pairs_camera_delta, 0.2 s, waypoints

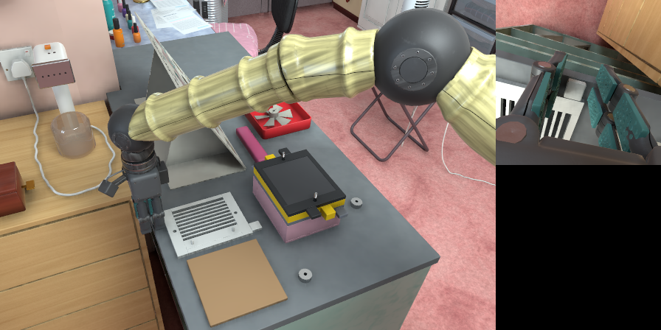R -209 109 916, -2 76 65, -40 -60 69, 37. Base. Camera 705, 2 -76 -65

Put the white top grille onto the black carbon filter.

position x=+0 y=+0 z=+0 rotation rx=+0.1 ry=-0.2 rz=+0.2 | base forward=+0 left=+0 turn_left=+0.0
